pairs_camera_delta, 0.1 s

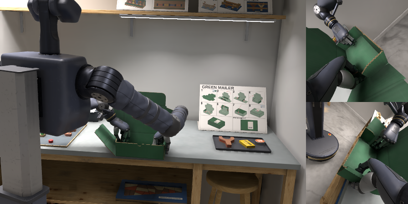R 49 250 1682, 9 97 21, -98 5 19, 16, tips 14 29 125, 23 56 123, 6 62 123, -11 46 59, -22 44 53. L -163 213 1743, -3 95 32, -99 -6 10, 0, tips 16 -38 125, 24 -51 126, 5 -50 124, -10 -44 55, -22 -42 50. Base. Camera 1504, 3 -97 -23

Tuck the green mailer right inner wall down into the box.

R: position x=-1 y=+6 z=+2 rotation rx=-0.4 ry=+0.7 rz=+1.3 grip=-15 thumb thumb_x=+2 thumb_y=+20 thumb_z=-6 index index_x=+0 index_y=+1 index_z=+0 middle middle_x=+0 middle_y=+0 middle_z=+0 ring ring_x=+0 ring_y=-1 ring_z=+0 little little_x=+0 little_y=+0 little_z=+0 | L: position x=+0 y=+2 z=+0 rotation rx=-0.5 ry=-0.1 rz=+0.0 thumb thumb_x=+5 thumb_y=-19 thumb_z=-7 index index_x=-1 index_y=+5 index_z=-2 middle middle_x=+0 middle_y=+6 middle_z=-3 ring ring_x=+0 ring_y=+1 ring_z=+1 little little_x=+0 little_y=+0 little_z=+0 | base forward=+0 left=+0 turn_left=+0.0
